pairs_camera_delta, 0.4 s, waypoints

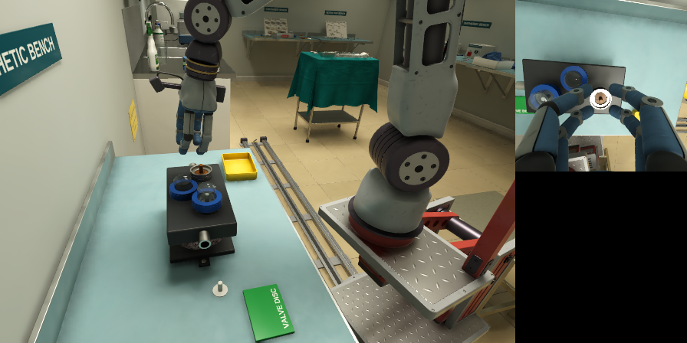R -146 -61 625, -25 82 51, -35 -57 74, 23, tips 19 -19 147, 18 19 146, -18 19 146, -18 -19 146. Base. Camera 490, 6 -86 -51

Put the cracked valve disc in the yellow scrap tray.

position x=+1 y=+13 z=+23 rotation rx=-6.7 ry=+19.3 rz=+15.7 grip=+1 thumb thumb_x=+0 thumb_y=+0 thumb_z=+0 index index_x=+0 index_y=+0 index_z=+0 middle middle_x=+0 middle_y=+0 middle_z=+0 ring ring_x=+0 ring_y=+0 ring_z=+0 | base forward=+0 left=+0 turn_left=+0.0
